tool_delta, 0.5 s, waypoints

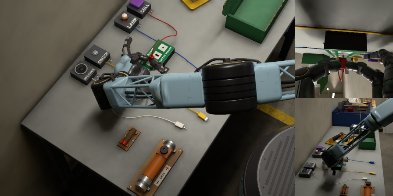R -27 1401 916, 44 51 74, -86 0 51, 9, tips 0 -19 157, 30 94 177, 0 14 160, -30 95 176. Camera 1456, -2 88 48, 100 3 0

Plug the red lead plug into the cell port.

R507499507500500500491t500517490i500500500m500475484r500499500
